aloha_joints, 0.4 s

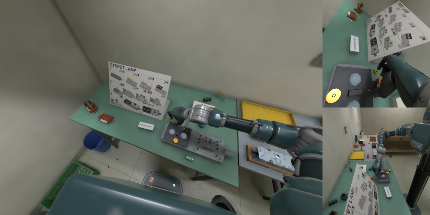R joints 67 46 -97 119 44 -44 34, 435 -7 932, 1 2 -100, 60 80 2, 23, tips 17 21 106, 17 73 108, 7 44 74, -10 40 66, -21 39 59. Torso joints 799. Base. Camera 124 11 1510, 56 12 -82, 20 -98 0
[1.173, 0.811, -1.688, 2.076, 0.772, -0.768, 0.587, 0.24, 0.017, 0.021, 0.106, 0.017, 0.073, 0.108, 0.007, 0.044, 0.074, -0.010, 0.040, 0.066, -0.021, 0.039, 0.059, 0.799, 0.000, 0.000, 0.000]

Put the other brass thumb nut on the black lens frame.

[1.130, 0.674, -1.645, 1.842, 0.711, -0.771, 0.688, 0.24, 0.017, 0.021, 0.106, 0.017, 0.073, 0.108, 0.007, 0.044, 0.074, -0.010, 0.040, 0.065, -0.022, 0.039, 0.059, 0.801, 0.000, 0.000, -0.001]
